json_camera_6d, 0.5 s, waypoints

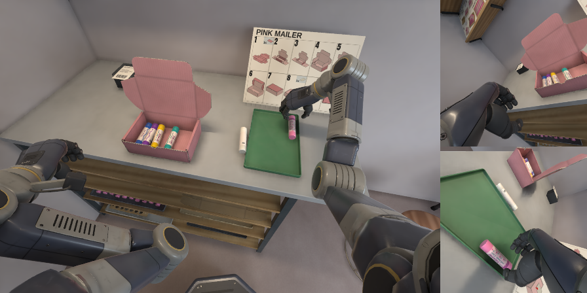R 281 -115 735, 24 36 90, -96 -4 27, 42, tips 15 19 125, 21 76 126, 4 75 125, -13 76 122, -28 77 109. L -344 46 475, -10 32 94, 24 93 -29, 29, tips 15 -25 124, 21 -69 125, 4 -68 125, -12 -69 122, -27 -71 109. Base. Head -6 50. Camera 1416, 0 -64 -77
{"right": {"position": [0.281, -0.115, 0.735], "rotation": [-0.130, 0.931, -0.342, -0.962, -0.036, 0.269], "gripper": 0.042, "thumb": [0.015, 0.019, 0.125], "index": [0.021, 0.076, 0.126], "middle": [0.004, 0.075, 0.125], "ring": [-0.013, 0.076, 0.122], "little": [-0.028, 0.077, 0.109]}, "left": {"position": [-0.344, 0.046, 0.475], "rotation": [0.965, -0.201, 0.169, 0.243, 0.927, -0.286], "gripper": 0.029, "thumb": [0.015, -0.025, 0.124], "index": [0.021, -0.069, 0.125], "middle": [0.004, -0.068, 0.125], "ring": [-0.012, -0.069, 0.122], "little": [-0.027, -0.071, 0.109]}, "base": [0.000, 0.000, 0.000], "head": [-0.097, 0.871]}

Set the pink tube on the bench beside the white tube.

{"right": {"position": [0.283, -0.079, 0.776], "rotation": [-0.139, 0.929, -0.342, -0.961, -0.042, 0.274], "gripper": 0.042, "thumb": [0.015, 0.018, 0.125], "index": [0.021, 0.076, 0.126], "middle": [0.004, 0.075, 0.125], "ring": [-0.013, 0.076, 0.122], "little": [-0.028, 0.077, 0.109]}, "left": {"position": [-0.344, 0.046, 0.474], "rotation": [0.965, -0.202, 0.168, 0.243, 0.927, -0.286], "gripper": 0.029, "thumb": [0.015, -0.024, 0.124], "index": [0.021, -0.069, 0.125], "middle": [0.004, -0.068, 0.125], "ring": [-0.012, -0.069, 0.122], "little": [-0.027, -0.071, 0.109]}, "base": [0.000, 0.000, 0.000], "head": [-0.096, 0.870]}
